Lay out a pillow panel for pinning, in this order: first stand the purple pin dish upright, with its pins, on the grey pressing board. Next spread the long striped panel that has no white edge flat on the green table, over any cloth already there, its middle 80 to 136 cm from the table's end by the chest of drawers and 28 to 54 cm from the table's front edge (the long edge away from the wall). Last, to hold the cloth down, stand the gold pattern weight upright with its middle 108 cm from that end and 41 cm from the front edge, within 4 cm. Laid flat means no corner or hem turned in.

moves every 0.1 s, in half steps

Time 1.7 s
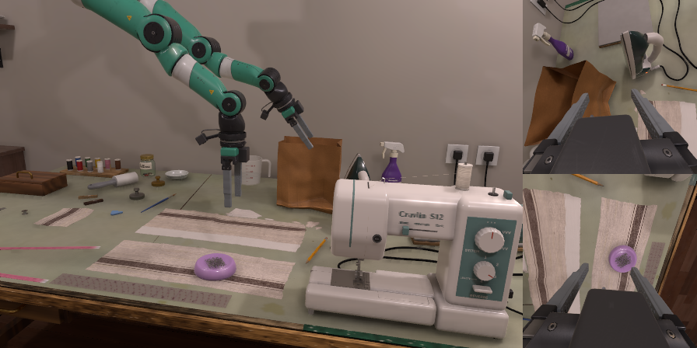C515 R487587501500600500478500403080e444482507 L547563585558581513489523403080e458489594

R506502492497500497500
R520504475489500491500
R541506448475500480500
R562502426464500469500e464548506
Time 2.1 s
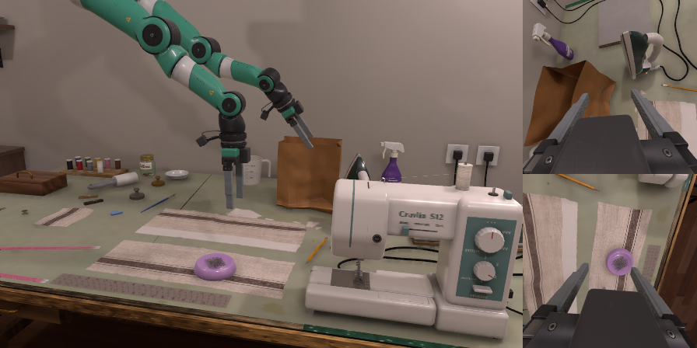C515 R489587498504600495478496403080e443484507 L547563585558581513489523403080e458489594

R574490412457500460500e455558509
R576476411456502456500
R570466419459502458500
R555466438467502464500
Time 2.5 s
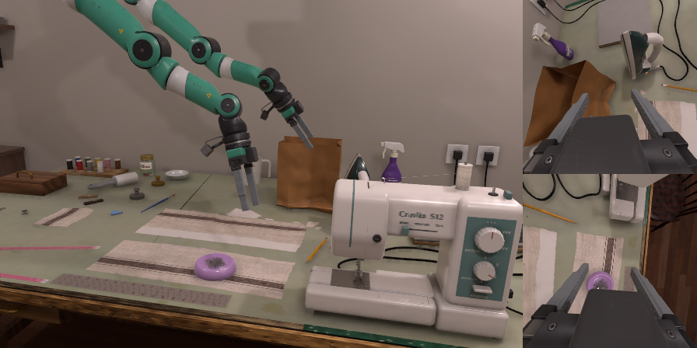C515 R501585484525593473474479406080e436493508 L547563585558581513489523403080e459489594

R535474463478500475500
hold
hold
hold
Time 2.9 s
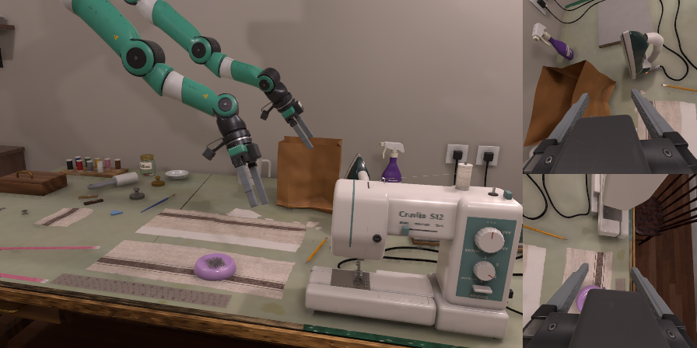C515 R505582479534587465472474408080e432496509 L547563585558581513489523403080e459489594

hold
hold
R517480472491502490490 L523480522504498486490
R533458442481504478500 L551458546509496472500
R554432412471504465500 L574430570512494455500
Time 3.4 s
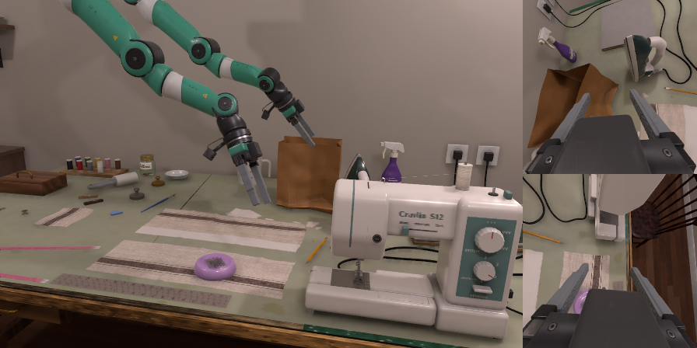C515 R507579476538584461470471409074e432497508 L550561587562577515491526404070e458490595

R562412399466504456500 L586410581514494446500
R566396396463500450500 L587394583516496439500
R565382400460496449500 L584382580517502437500
R561372409460492449500 L572378569517508437500
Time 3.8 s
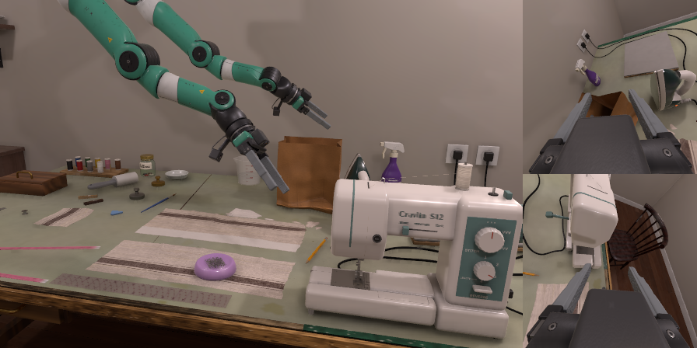C515 R517564460556563446461463416070e429499505 L564545600582553522502534406070e457492600

R559368423460486449500 L559378554518516439500
R554370449465478452500 L540388522517526443500
R553382481468468455500 L521410488515536452500
R545412526475458464500 L498446442511548466500
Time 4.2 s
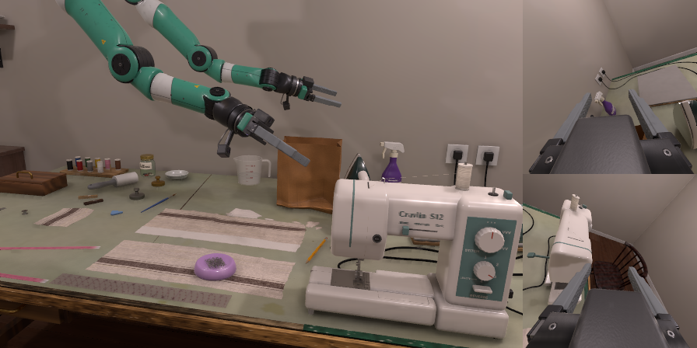C515 R527544449575534443458458420070e426500502 L572527606596523514504541409070e455496605

R539442562484450473500 L479478414506554477500
R525472572491456484500 L471500415502548487500
R513490561495466491500 L472510433502536493500
R508498548498476494500 L475512451502526499500
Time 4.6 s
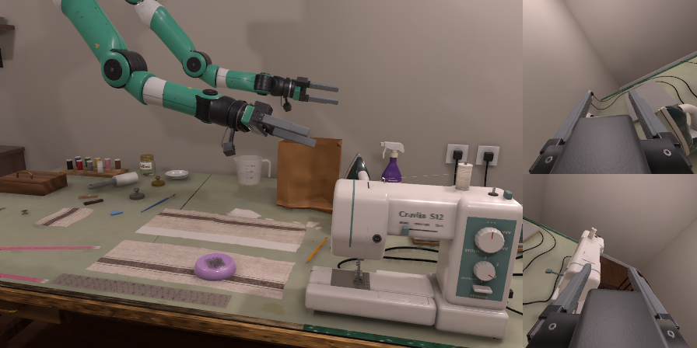C515 R532537458589522459472456415070e422503502 L570525595599514491486544411070e450500607

R503504541499482498500 L478516461501520502500
R502504537499482498500 L479516464501518504500
R502506537500484500500e490512503 L479516464501518504500e486516502
R502506537502482499500e490512503 L479516464501518504500e488516501
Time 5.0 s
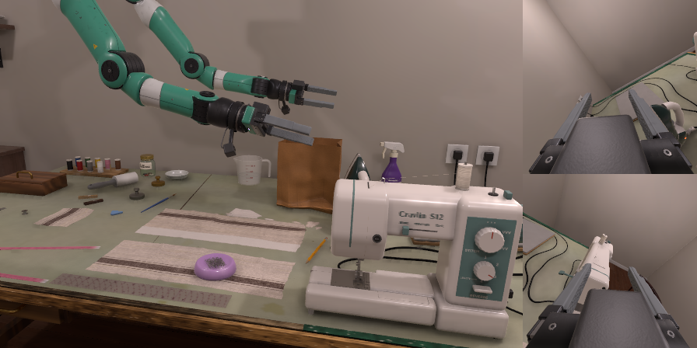C515 R532537465593520470482456412070e420504502 L566528587597514479475545414070e448501608

R500516556502476501500e485516504 L467528451502524508500e482518503
R492530588504464507500e478518509 L445548431503534512500e471522502
R479548614504454513500 L421572413507542517500
R464566629501450518500 L403588409510544520500
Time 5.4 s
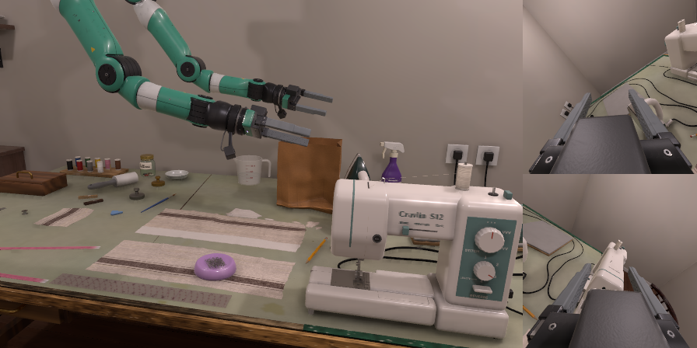C515 R532540475596522483494457410070e417506504 L560532579593518467462545419070e444505608

R452576630500452521500 L394594416513544523500
R441584627498456523500 L388598424515540523500
R433586619497458526500 L383600434515538525500
R424588612498460528500 L379602441517536524500
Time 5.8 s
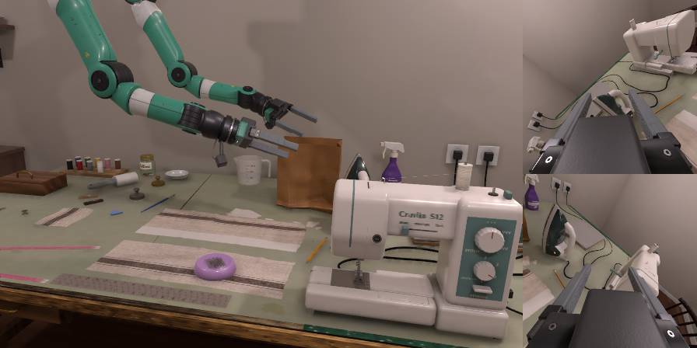C515 R523554498593535510526458413070e411510507 L541549565578534447437544436070e436509608

R416588606496462528500 L375600451518536526500
R409588601496464530500 L373600458518534526500
R400590593494464531500 L369598465518532526500
R394588587495466533500 L366596474519532528500
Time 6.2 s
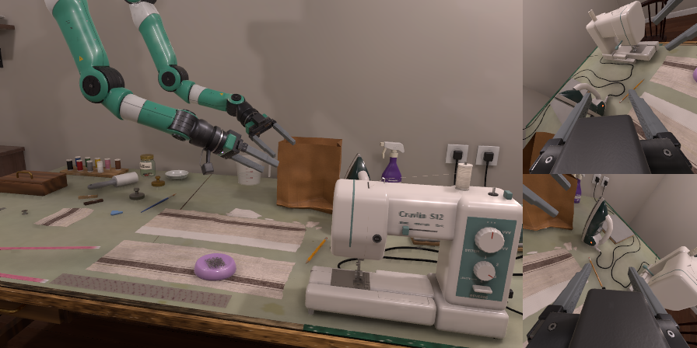C515 R509568514582550527549462422070e404513510 L521566557561549438421539454070e428512608

R388588580495466533500 L362594484521530529500
R384586573494468535500 L360590493521530529500
R377582565494470535500 L358588499523528531500
R371580556492470538500 L357586510523528531500
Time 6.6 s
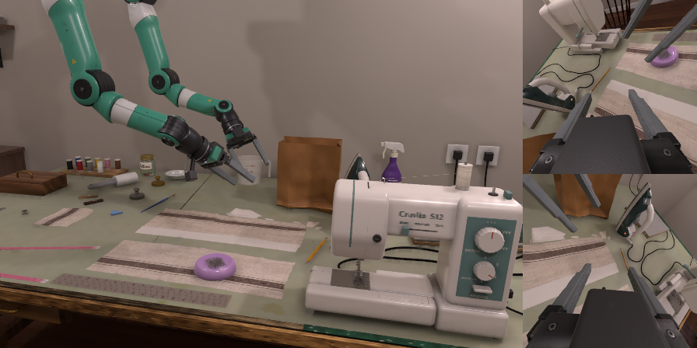C515 R493580525568563538566469432070e397515513 L501579555544563436410531469070e420515609

R364576550490472538500 L356582519525526530500
R362574542490472538500 L354578528526526532500
R358568533488474539500 L354572536526524532500
R353564524489476541500 L354568542528522531500
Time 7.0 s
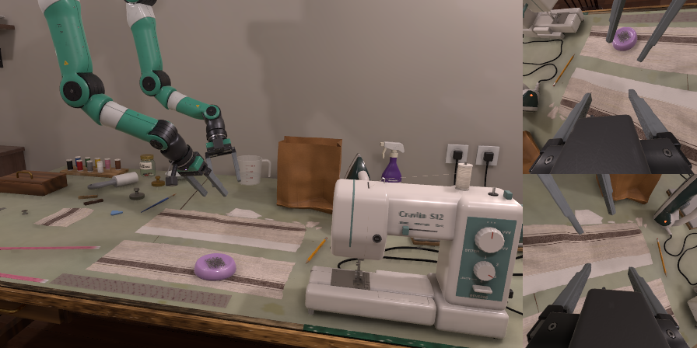C515 R469594534544579543583483446070e389516515 L475593559520579442402516489070e411516611

R359556516486478539500 L362558548527520530500
R373548508487480535500 L377548548526518526500
R405532503491486526500 L409534539520514519500
R444518502494492516500 L447520524512508513500
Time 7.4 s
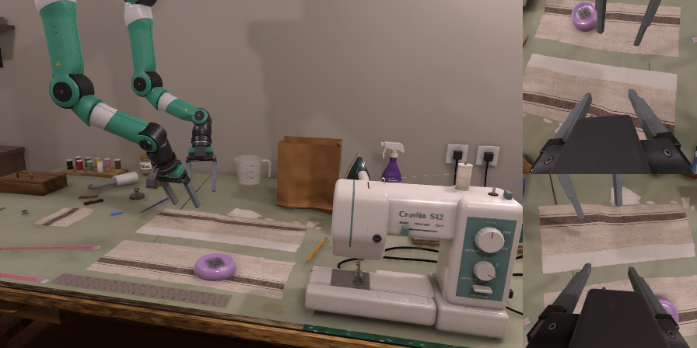C515 R448602536523588541590497457070e382517516 L455602567503588453400503500070e404517613

R475508501
hold
hold
hold
hold
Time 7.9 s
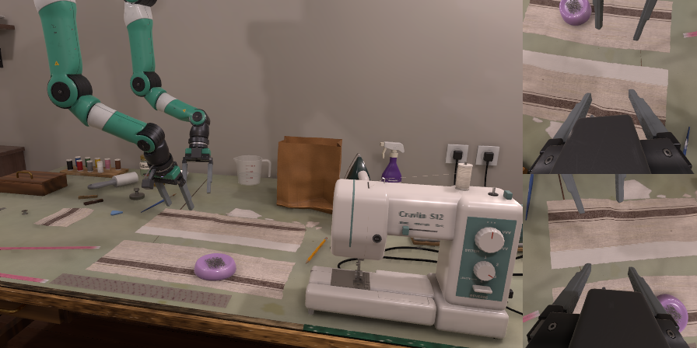C515 R445603536519589541591500458070e381517516 L452603568499589455400500501070e403517613

B505495496
B514487490
B525476483
B534468477
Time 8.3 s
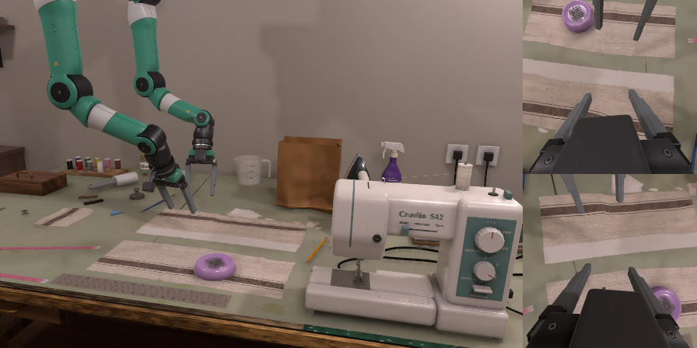C515 R449603527521589540589500455070e384517511 L457603558498589455400500505070e408517607

B541461471
B545456468
B547454467
B546455467
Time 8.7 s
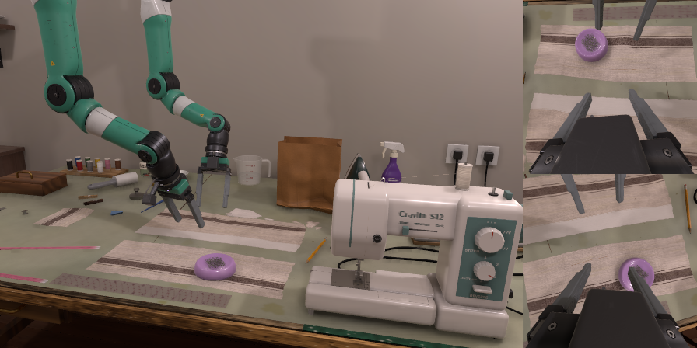C515 R459603500524589538585499447070e392517490 L470603530494589455401500514070e425517585

B543458469
B538464473
B530471479
B521480485
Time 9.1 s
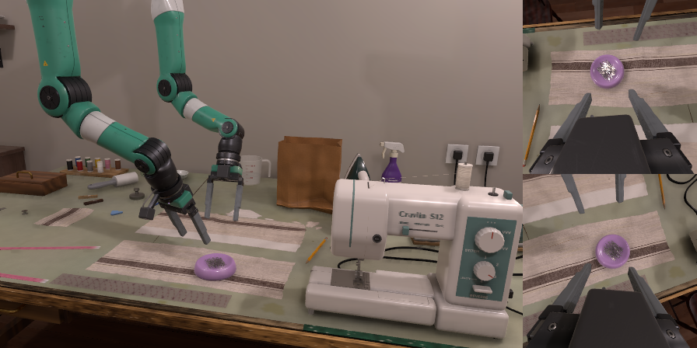C515 R465603478527589536581499441070e399517472 L478603507490589456402500521070e439517563

B510490492
hold
hold
hold
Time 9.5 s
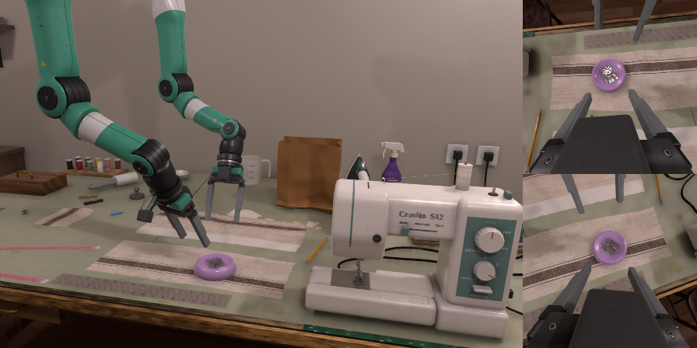C515 R465603476527589536580500440070e399517469 L479603505490589456402500522070e441517559

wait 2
R500502500 L500502500
R500512500e500512500 L500512500e500512500
R500530500e500530500 L500530500e500530500
R500550500e502546499 L500550500e502546499
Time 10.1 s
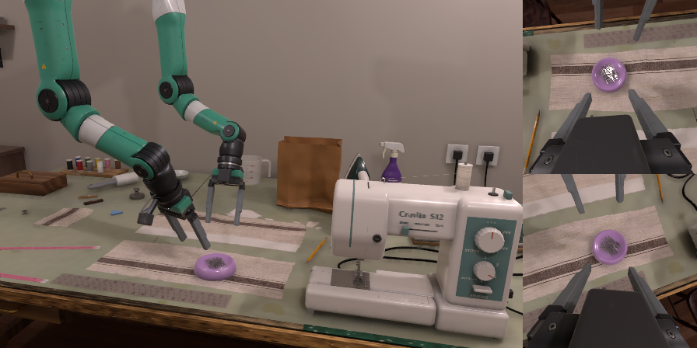C515 R465606476527589536580500440070e399518469 L479606505490589456402500522070e441518559

R500562500e504554499 L500562500e503554497
R500566500e506556498 L500566500e505556496
R500560500e502556499 L500560500e502556499
R500546500e494556502 L500546500e495556504
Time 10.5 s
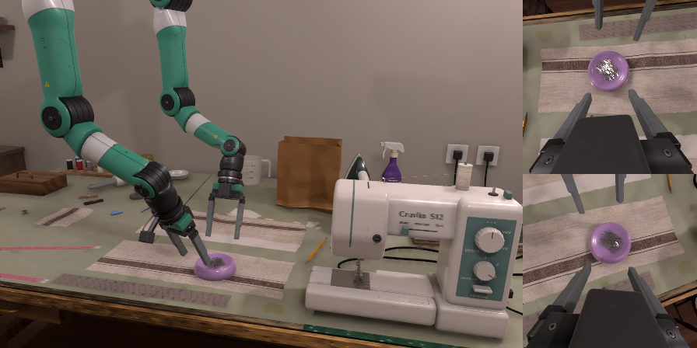C515 R465616476527589536580499440070e400527469 L479616505490589456402500522070e441527559

Re492540502 Le493540504
R498512501 L500512500
hold
R500502500
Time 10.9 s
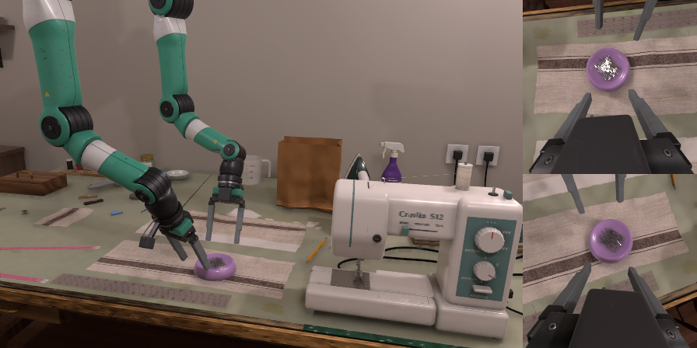C515 R465618476527589536580500440070e399532469 L479618505490589456402500522070e441532560

hold
hold
R507520504492500507500 L501520496510500497500
R511540509485500513500 L502542491520500496500
R516554512480500516500 L504556486526500495500
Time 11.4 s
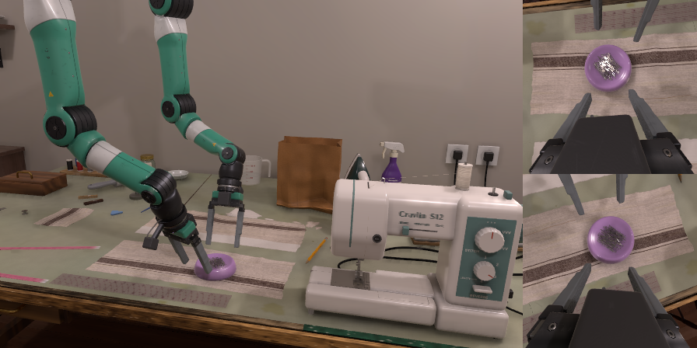C515 R466622476524592532580500440070e401532468 L479622504491592461402499522070e442532558

R517556514479500514500 L504558484525500493500
R514550513484500511500 L502550485519502494500
R512540513490500507500 L501542487
R507526508 L499528490
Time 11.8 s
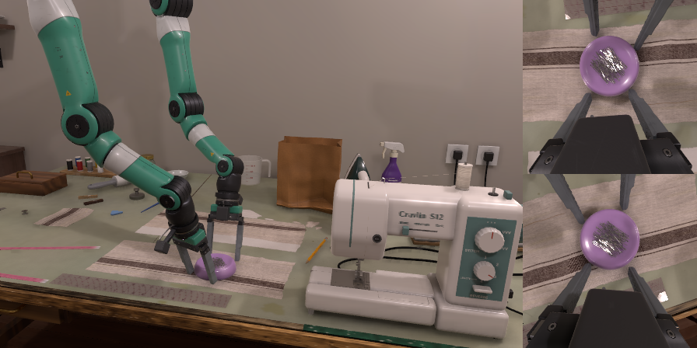C515 R469630479518596524580500440070e411531468 L479630502493595471403500522070e449531552

R504516507 L498518494502500499500
R501508504
hold
hold
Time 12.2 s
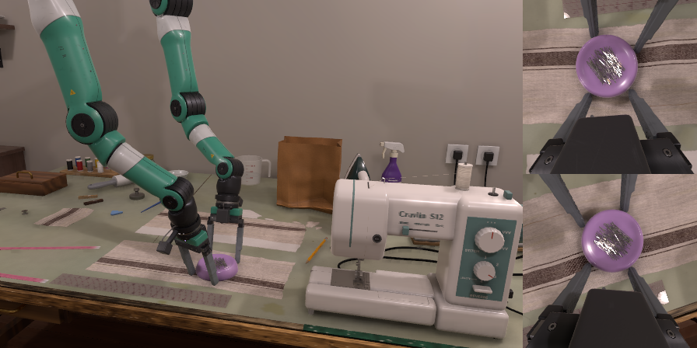C515 R469631479517596523580500440070e414530468 L479631501493596472403500522070e451530550

hold
hold
R501506502 L498506499
R501504504 L497504497
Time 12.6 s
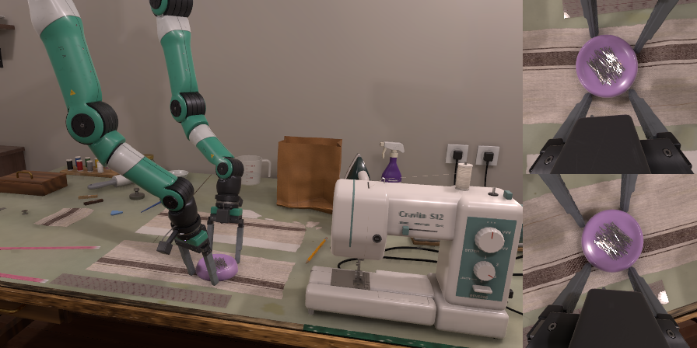C515 R469631479517596523580500440070e414530468 L479631501493596472403500522070e451531550

R502504508 L496504495
R502504508 L496504493
hold
R504502507501500498497 L496502493498500501497
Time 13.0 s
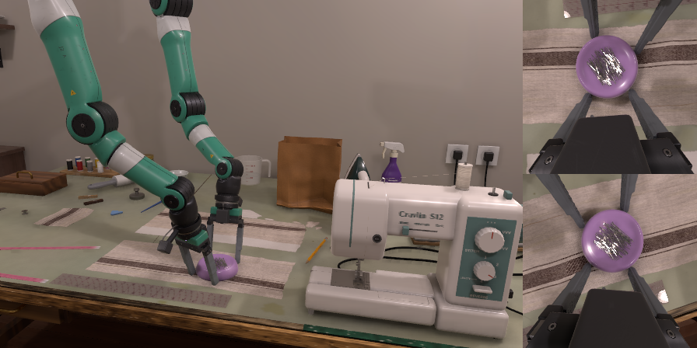C515 R469631479517596522580500440070e414531468 L479631501494596472402500522070e451531550

R504498507501500498508 L496498493498502501508
R504492507 L494492495498502501500
R504480507 L494480495
R504470507 L496470495
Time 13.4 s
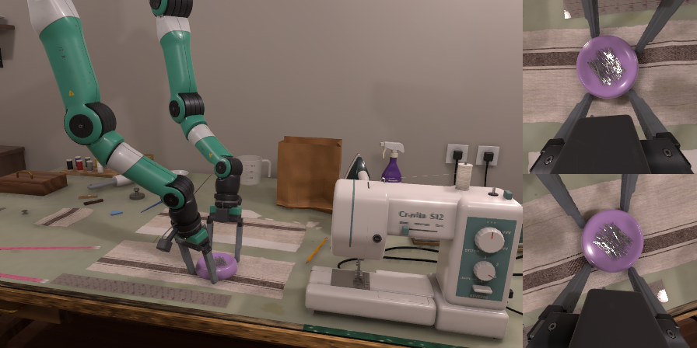C515 R469630479517596522580500440070e413531468 L479629501494596473402500521069e450531550

R506472507 L496474493
hold
hold
hold
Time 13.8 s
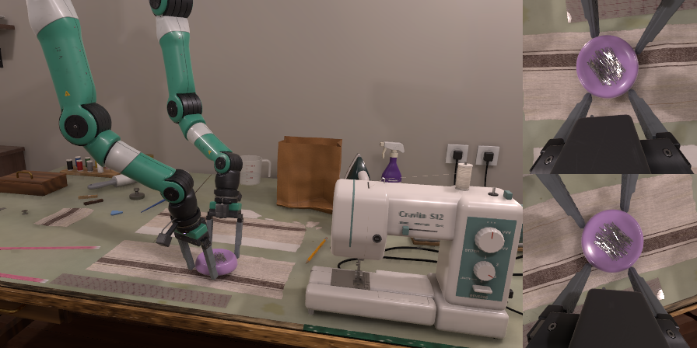C515 R469627479517596522580500440070e410531468 L479627501494596473402500522069e448531552

hold
hold
L498498492
hold
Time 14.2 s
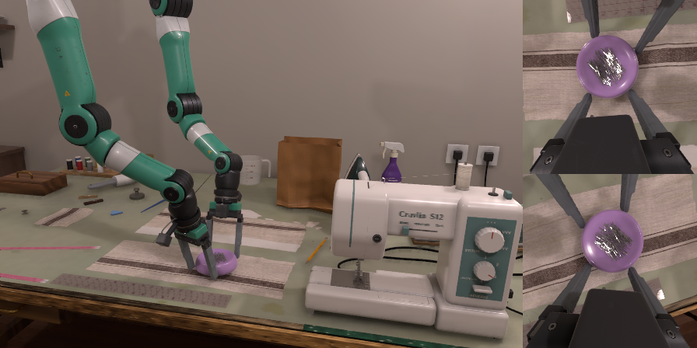C515 R469627479517596522580500440070e410531468 L479627501494596473402500522069e448531552

hold
hold
hold
hold
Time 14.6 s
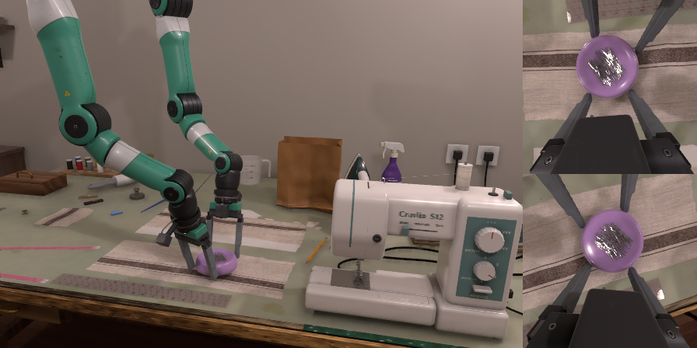C515 R469627479517596522580500440070e410531468 L479627501494596473402500522069e448531552

hold
hold
hold
hold
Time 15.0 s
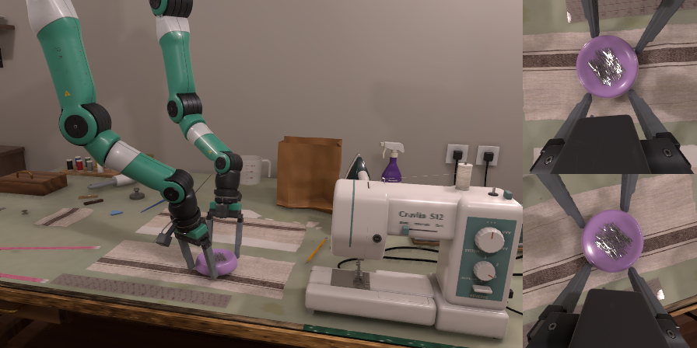C515 R469627479517596522580500440070e410531468 L479627501494596473402500522069e448531552

hold
hold
hold
hold
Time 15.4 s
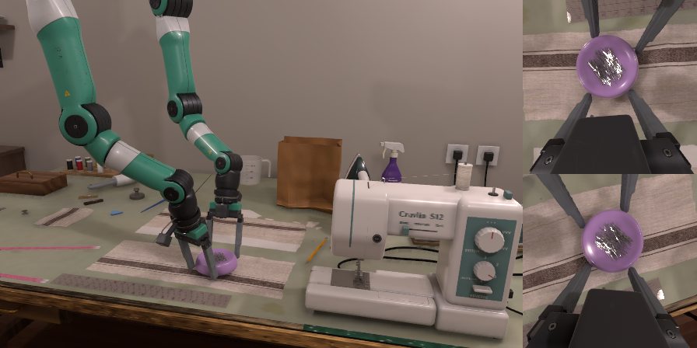C515 R469627479517596522580500440070e410531468 L479627501494596473402500522069e448531552

hold
hold
hold
hold
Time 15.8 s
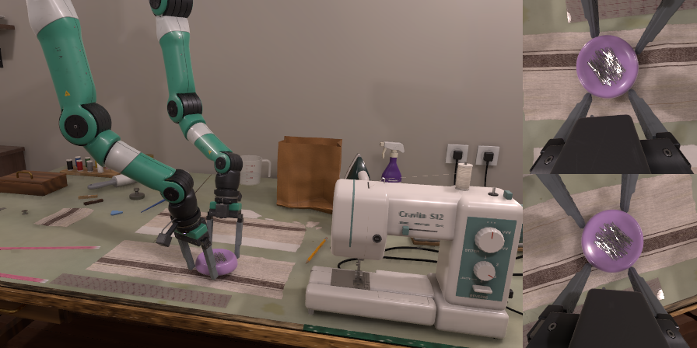C515 R469627479517596522580500440070e410531468 L479627501494596473402500522069e448531552

hold
hold
hold
hold
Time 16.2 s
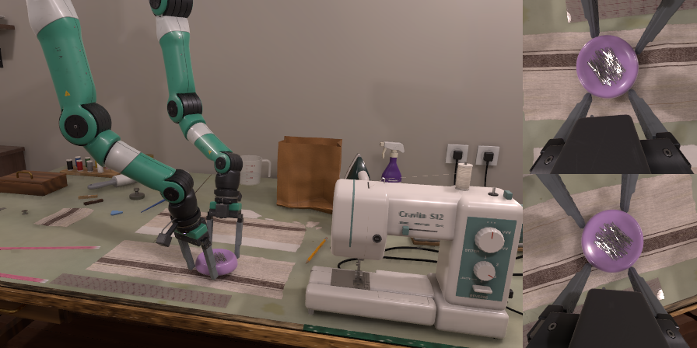C515 R469627479517596522580500440070e410531468 L479627501494596473402500522069e448531552

hold
hold
hold
R508478506507498496500 L500478492492502502500
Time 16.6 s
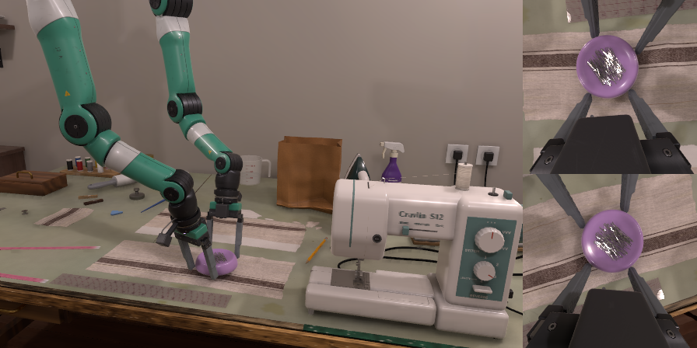C515 R469627479517596522580500440070e410531468 L479627501494596473402500522069e448531552

R512456505510498493500 L504456491488502503500
R521430500512498492500 L511430488487500504500
R532412497512498490500 L524412483487500504500
R550400492510498493500 L539400478487500504500
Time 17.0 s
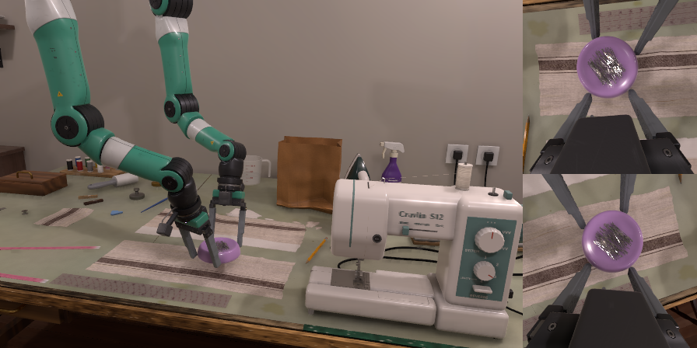C515 R472617478520594526580500440070e406532468 L482616500493594468402500521069e445532556

R563394486510498493500 L553396474488500503500
R572394483 L563394471490498503500
R578394482507496496500 L568394468492498502500
R580394481507496496500 L568394468
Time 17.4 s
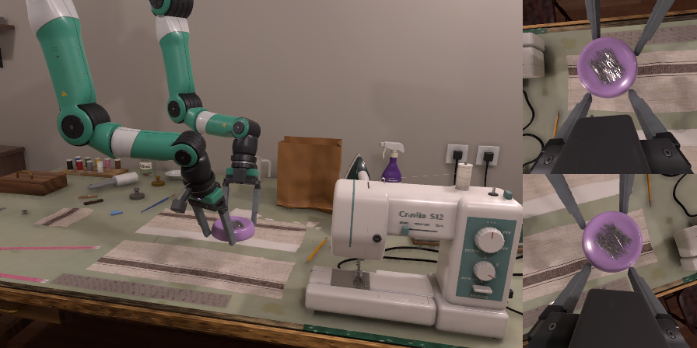C515 R481602475521593529581500441070e410531467 L490602497493593465402500520069e448531554

R580394481 L570394467492498502500
R580394481507496496500 L570394467
R580394481 L568396468492498502500
R580394481507496496500 L570394467
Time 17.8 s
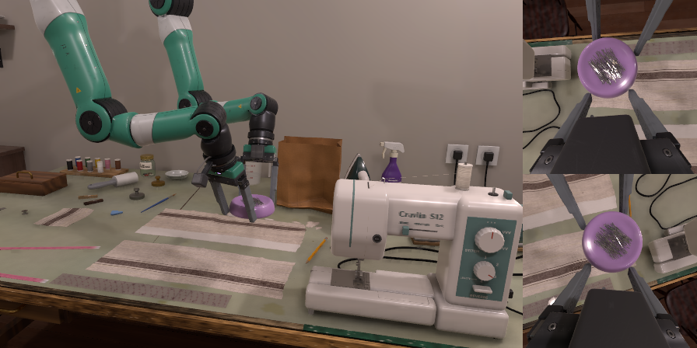C515 R494584471522593531582500442070e421529464 L504583493494592462402500518069e457530549

R578392482 L568396470494500502500
R578392482507496496500 L568394470492500502500
R578394482 L568396470
R578394482507496496500 L568394468492498502500
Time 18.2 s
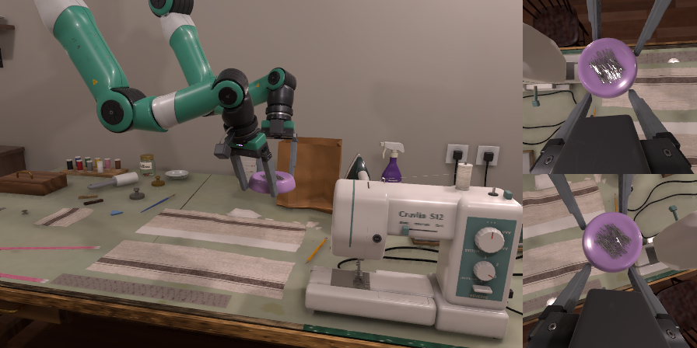C515 R505569467522592533583500443070e434523460 L514569489494592461401500517069e468525543

R580394481 L570396467
R580394481505496494500 L570394467494500502500
R578394482505496496500 L570394467494500502500
R578394482505496494500 L568394468494500502500
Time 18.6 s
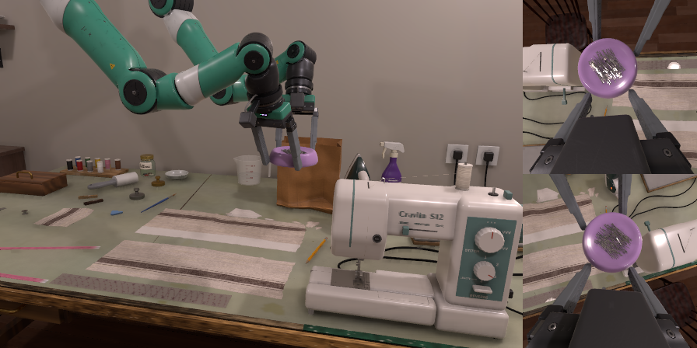C515 R517553463523591534583500445070e448513456 L525553485494591459401500515069e481516538

R578394482505496496500 L568396470494498502500
R576396482505496496500 L566398470494498502500
R572400483505496496500 L563402471
R563412486505496496500 L555412474494500500500
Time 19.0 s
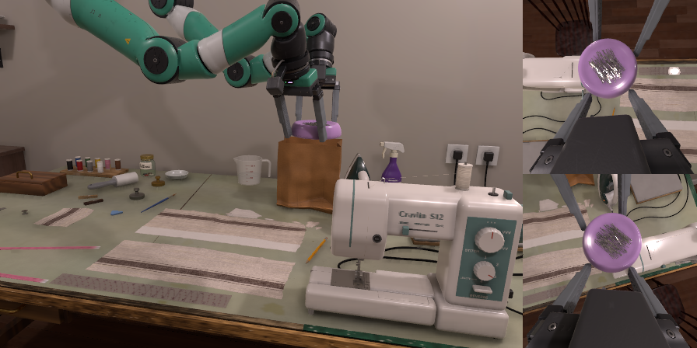C515 R528537459523590536584500446070e460498451 L537537481494590457401500513069e493504533

R552426491 L543428477
R534452496 L529452483
R520474503503498497500
L502490491
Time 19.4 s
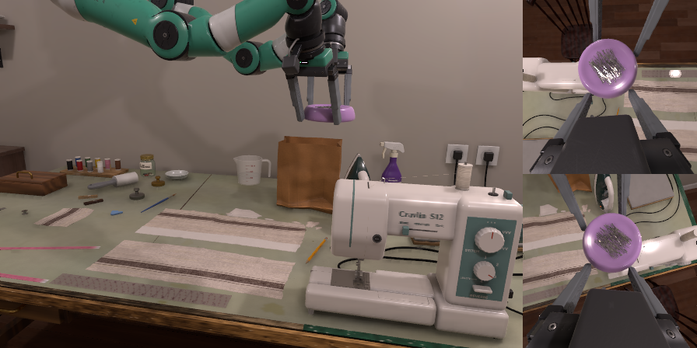C515 R535528457523590537585500447070e465487449 L543528479495590456401500513069e498496531

R504496507
hold
hold
hold
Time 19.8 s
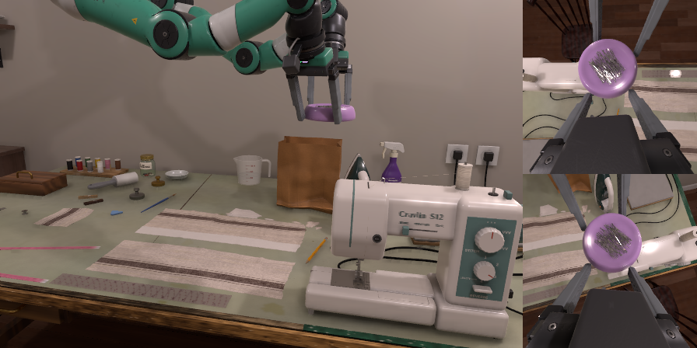C515 R535527457523590537585500447070e465487449 L543527479495590456401500513069e498495531

hold
hold
hold
hold
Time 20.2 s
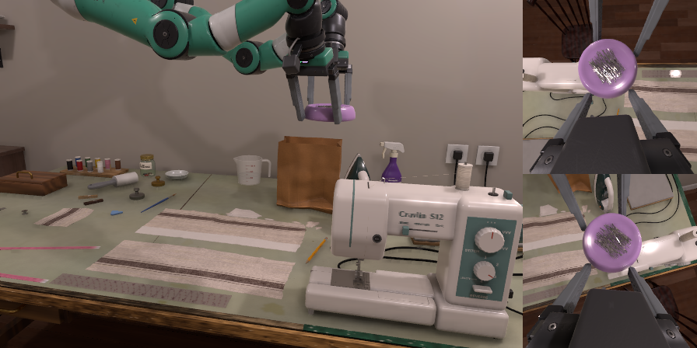C515 R535527457523590537585500447070e465487449 L543527479495590456401500513069e498495531

B501503501
B505508502
B510515503
B516522504
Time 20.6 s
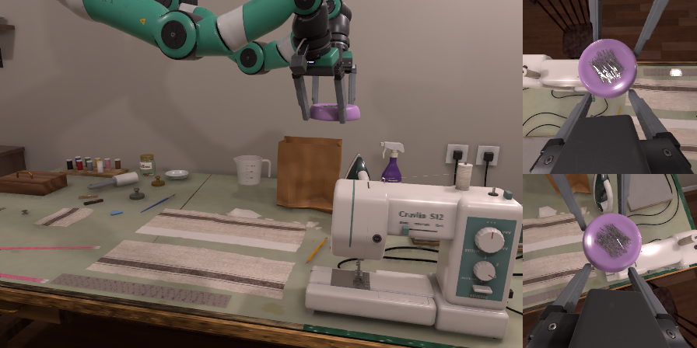C515 R538527459523590537585500447070e469487451 L546527481495590456401500512069e501496533

B520529505
B525536506
B529541508
B533547509
